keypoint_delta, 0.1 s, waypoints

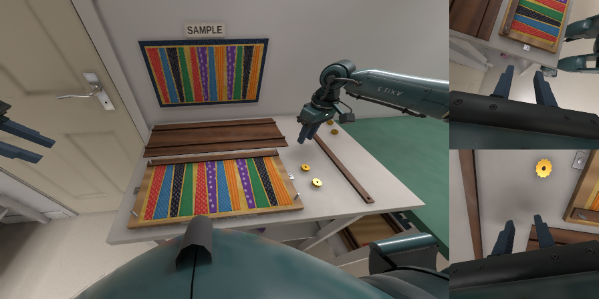R 284 342 401, 0 100 0, -87 0 -48, 34. L -388 221 222, 56 82 11, 20 0 -98, 35. Base. Head -8 45. Camera 414, 0 71 71, 100 0 0

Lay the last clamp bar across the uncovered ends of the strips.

R598510517507499481494499518 L501500500499500501500499501 B500500500 E500498
